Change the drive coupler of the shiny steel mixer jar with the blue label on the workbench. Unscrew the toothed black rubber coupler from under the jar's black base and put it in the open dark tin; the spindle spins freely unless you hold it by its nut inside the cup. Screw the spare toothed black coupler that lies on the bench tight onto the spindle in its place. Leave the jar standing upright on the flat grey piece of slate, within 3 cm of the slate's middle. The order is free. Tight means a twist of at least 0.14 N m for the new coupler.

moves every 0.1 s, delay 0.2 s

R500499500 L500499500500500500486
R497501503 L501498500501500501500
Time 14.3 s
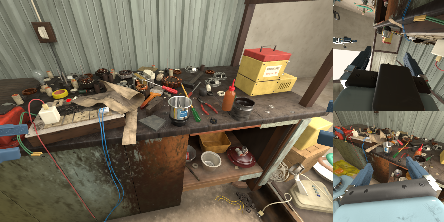C534 R576542308435525572568479570094e558545213 L402565318583528548449505586094e405539229

R492505508500501501500 L503496500504501503475
R484511515499501502500 L507494500507502505500
R475518523499502503500 L510492501511503508486
R469522530499502503500 L512491502514503510500
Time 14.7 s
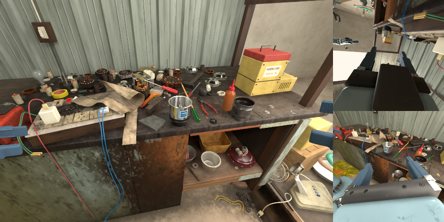C534 R572544312435525572569480569094e557545212 L404564318583529549450499586067e405539227

R465525533499503504500 L512490502516504512486
R465526534498503504500 L512489502516504512500
R464526534498503504500 L513489502516504512492
R464526535499503504500 L514488502516504511500
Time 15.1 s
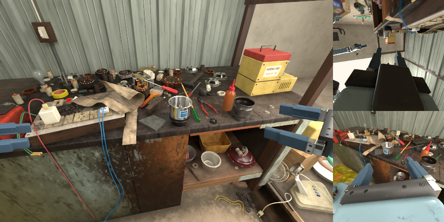C534 R560553323436523574572484567094e555545213 L408561319581531550456476586040e405540223

R464526535499503504500 L514489502516504511500
R464526535499503504500 L513489502515504512500
R464526534499503504500 L513489501515504512500
R464526534499503505500 L513489501515504512500
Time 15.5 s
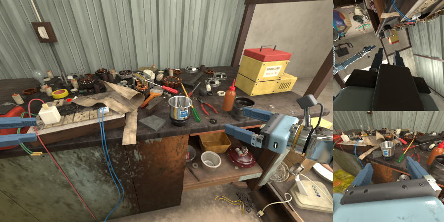C534 R544565340438521576576490565094e559541219 L414556320578532553468448579032e404542218

R464525534499503505500 L513489502515505513500
R465523534498503504500 L513489502515505513500
R466519534498502503500 L514489502515505513500
R473512529499502503500 L513489501514505512500
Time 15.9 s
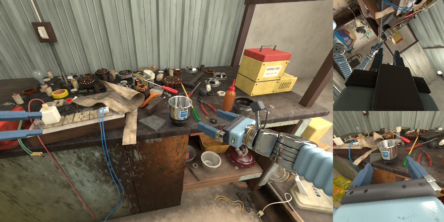C534 R529576355440519577578497562094e567538234 L419552321576535555485427567032e403543215

R481505522 L513489501514505512500
R490500513500501502500 L510491500511503510500
R496498505 L505495500506501505500
hold
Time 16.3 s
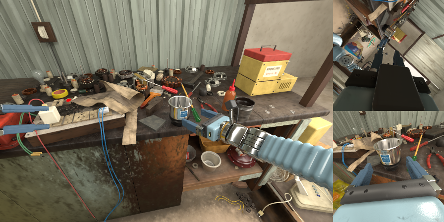C534 R520580364440518578580500561094e569535247 L424549321573536557502415552032e403544213

L500498499
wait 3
R501498499 L501498499
R501497499
hold
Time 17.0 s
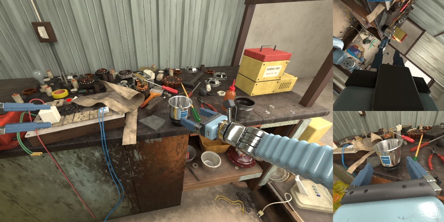C534 R520580364440518578580500560094e569535247 L425548321573536558502414551032e403544212

L500498499
hold
hold
R497500505 L506495500506502505500
R492502512 L511491501512504510500
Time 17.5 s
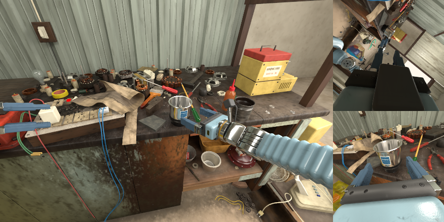C534 R520579364440517578580500560094e569535247 L425548321573536558502414551032e403544212

R487505519500501500500 L514489501514505513500
R485505522 L514489501514506514500
R485503522 L514490502514506514500
R487501519 L513492503514505513500
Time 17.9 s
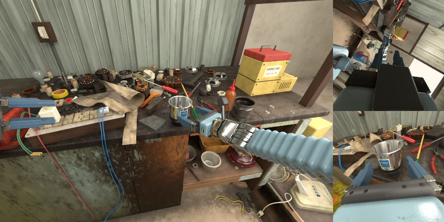C534 R515581372441518579580500560094e569534257 L430544322571538560521408533032e402545212

R488499516 L514494504514505514500e495502502
R489498515 L515497505513506514500
R490498512 L516499506513506514500
R493498508501500500460 L515500506513506514500
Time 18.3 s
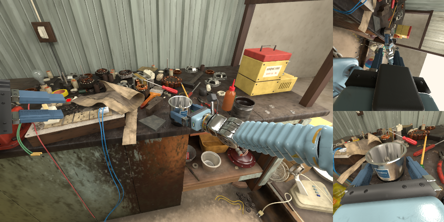C534 R510582379441518579580500560094e569535266 L435543324568539562541410513032e401545212

R497498503501501500460 L515499506513506514500
R500498501500500500460 L515499506513506514500
R501498500500500500490 L515499506513506514500
R501498499500500500490 L514499505512505513500
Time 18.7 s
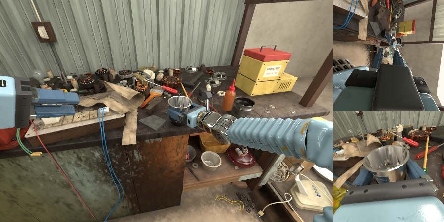C534 R508582381441517579580500559088e568535269 L441543327566541563556417495032e400545214

R500498499500500500490 L509499503507503509500
hold
hold
hold
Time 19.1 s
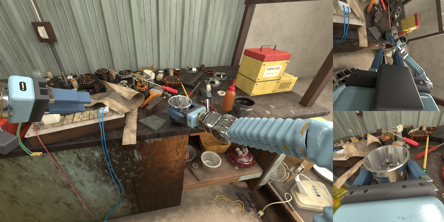C534 R508582382441518579580500560087e568535269 L445543329563543565568429481032e400544215

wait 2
R500494499 L507499502505503506500
R500488499 L513500505510506512500
R500481499501500500500 L515500506513506514500
R500475498502500499500 L515499505513506514500
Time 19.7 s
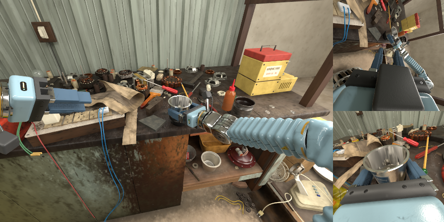C534 R508582382441518579580500560087e568535269 L446543329563543565569431478032e401544216

R497474496505498496500 L515499506512506515500
R494478493508496494500 L515499506512507515500
R491482492511495491500 L515500506512507515500
R490486490513494489500 L515499506511506515500
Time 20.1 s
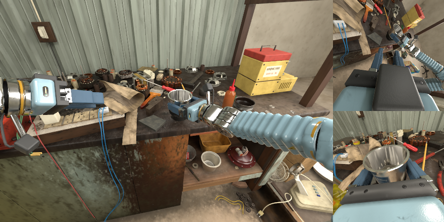C534 R507572381440517579579494561087e568534264 L453544332559544567580455459032e401543219

R489488489514494488500 L515500506511507516500
R489489489514493489500 L515500506511507516500
R488489489514493489500 L515499506511507515500
R489489489514493488500 L515499506511507515500
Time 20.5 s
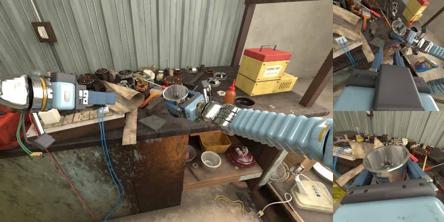C534 R503568377437513577572474564087e568534262 L458544335557546569582478447032e402541222

R489489489514494488500 L515499506511507515500
R489488489514493488500 L515499506511507515500
R488489489514493488500 L515500506511507515500
R488489489514493488500 L514500506510507516500
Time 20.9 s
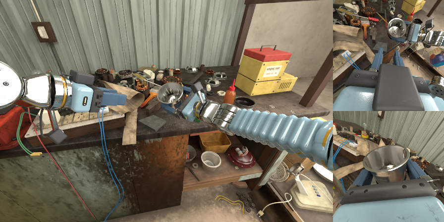C534 R499564373432509572560450563087e568534260 L464544338554547570578505437032e404540226

R488489489514494488500 L515499506510507516500
R489489489514494488500 L515499506510507516500
R489489489513494489500 L515500506510507516500
R490490490512494490500 L515500506509507516500
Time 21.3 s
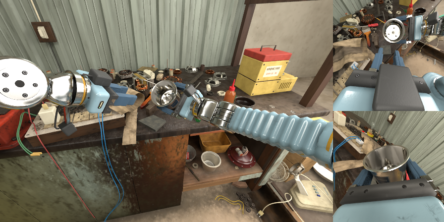C534 R493560369426508567541427554087e568534259 L471545341550548572565534432032e407537231

R493492493509495492500 L514499506509508516500
R496494495506497495500 L514499506509508516500
R498496497504499497500 L514499506509507515500
L513499505508506514500
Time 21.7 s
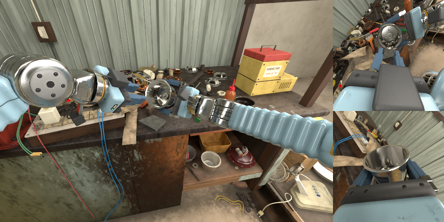C534 R489557365422509562527415545087e568534258 L477545344546550573547556432032e411535235

L510499503506505511500
L506499502505503507500
L503499500503502504500
hold
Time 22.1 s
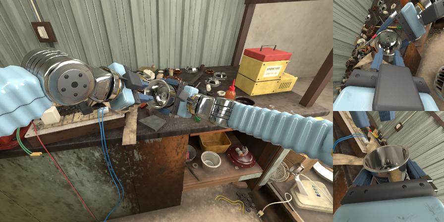C534 R489557365422509562525413543087e568534258 L482545346543550575530570435032e413534238

hold
hold
L504502506500498498500
L508507513501496496500
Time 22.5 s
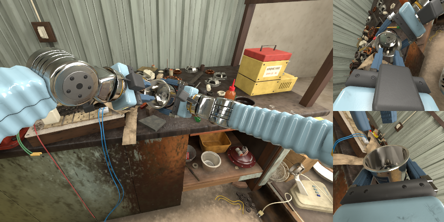C534 R489557365422509562525413543087e568534258 L483546346543550575527572436032e413534238

R500498499 L512512521502495494500
L514514525503494493500
L515515525503496495500
L514514522502498497500
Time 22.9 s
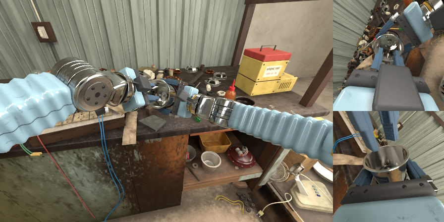C534 R489557365422509562525413543087e568534258 L486549353542546578535571439032e416534241

L512512521
L511510519
L509509515
L507507511
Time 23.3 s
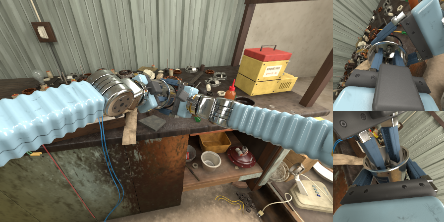C534 R489557365422509562525413543087e568534257 L492556363541543580540571441032e421532249

L505504508
L504503506
L502502504
L502501504
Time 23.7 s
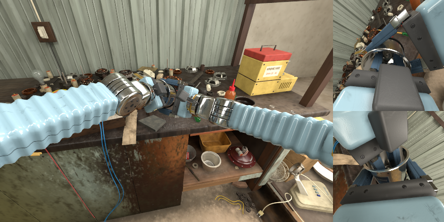C534 R489557365422509562525413543087e568534257 L495559368541543580540571441032e425532254

R498497497 L501501503
hold
hold
hold
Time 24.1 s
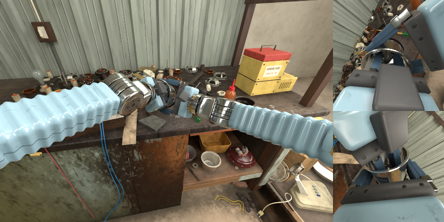C534 R490557366423509563525413543087e568534258 L495559368541543580540571441032e426532255

L498499499
L496497496500499500497
hold
L498497498501500500497
hold
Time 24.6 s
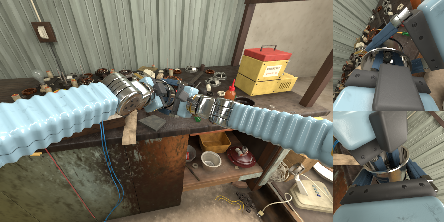C534 R489557365422509562525413543087e568534258 L494559368541544580540570441029e425532255

L499498499500500500497
hold
L500499499500500500497
hold
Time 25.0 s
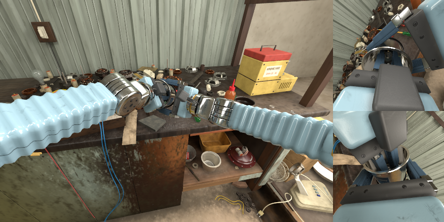C534 R489557365422509562525413543087e568534257 L494559368541544580540571441023e425532254

L500498499500500500497
hold
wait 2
L499498499501499499500
L499498499505496499500
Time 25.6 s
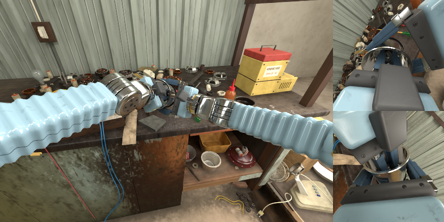C534 R489557365422509562525413543087e568534257 L494559368541544580540570441021e425532254

L499498499509494499500
L501499500507496499500
L502500502
L502501504
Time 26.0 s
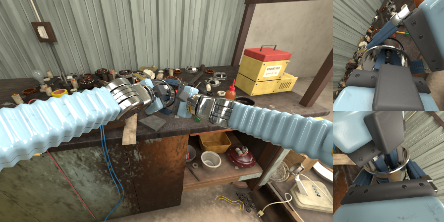C534 R489557365422509562525413543087e568534257 L494559368537538585543574448021e426532253

L502501506
L503502508
L504503511
hold
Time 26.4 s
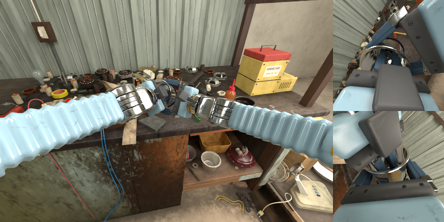C534 R489557366423509563525413543087e568534258 L495559369537536586544574450021e427532253

L501502506
L500501504501499500500
hold
hold
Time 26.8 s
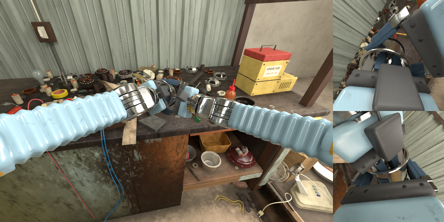C534 R490557366423509563525413543088e568534258 L496560370537536586544574449021e428532255

hold
L500502505497501501490
L501502504494504501490
L500502504493505501490
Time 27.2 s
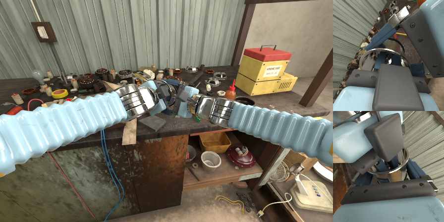C534 R490557366423509563525413543088e568534258 L496560370537536586544574450021e428532255

L501502503493505501500
L501502503493505501500
L501502502493505501500
L499500500
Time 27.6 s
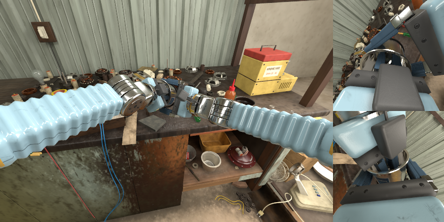C534 R489557366423509563526414543088e568534258 L496561370542545579539569440020e426533258

L498498498
L497497497
L497497497
L498497498
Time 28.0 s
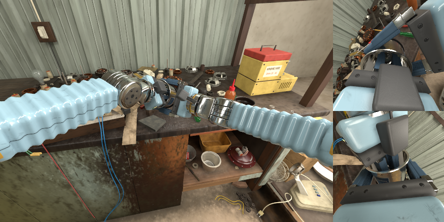C534 R489557366423509563526414544088e568534258 L496560370545548576537567436020e425533259

hold
hold
L499499500496497495500
L500500501492493489500
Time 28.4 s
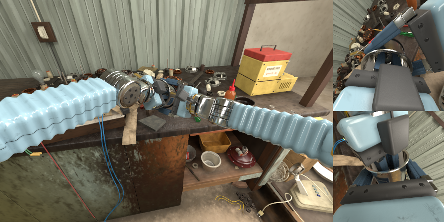C534 R489556365422508562526414544087e568534258 L495560369544548575537567435020e425533258

L500499502491490486500
L500498501491490486500
L500498500492491486500
L500499500492491486500
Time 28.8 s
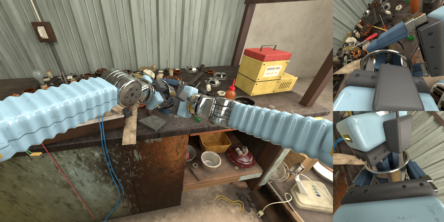C534 R489557365422509562524413543087e568534258 L496560369544549575552555434020e426533259

L500498500495494490500
hold
L500498500499499497500
hold
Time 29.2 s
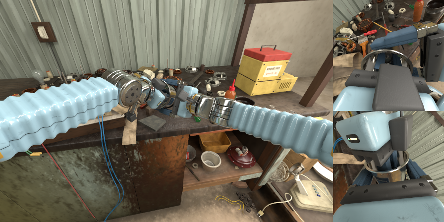C534 R489557365422510562524413543087e568534258 L495561369544549575564541436020e426533258

hold
L499497499
L499497498501502501500
L499497498509511515500
L499497499517519528500
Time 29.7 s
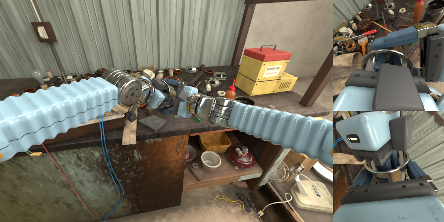C534 R489557365422510562524413543087e568534258 L495560369544549575565541436020e426533258

L499498499514515524500
R501499499500500499514
hold
L499498499500501501500
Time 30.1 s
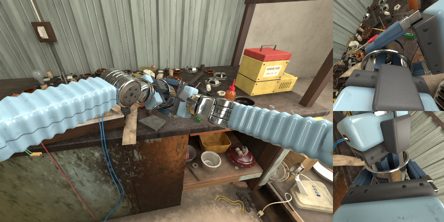C534 R489556365422507563526414543088e568534258 L495560369544549575538566435021e425533258

L500498499
R499499499500499500500
R497498497501496501500
R496497496502493502500
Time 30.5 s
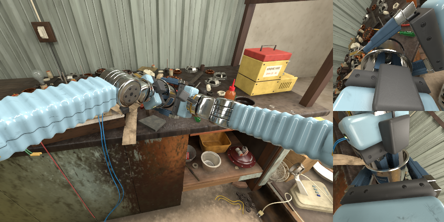C534 R489556365422508562525413543094e568534257 L495560369544549575536566435020e425533259

R495495495502491503500
R495495496502491503500
R497497497502494502500
R498498498501498501500
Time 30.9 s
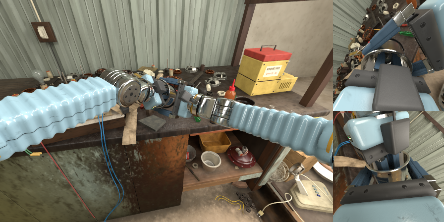C534 R487556364416504554524413544094e568534261 L495560369544549575536566435020e425533259

hold
hold
hold
R500498499500500500460
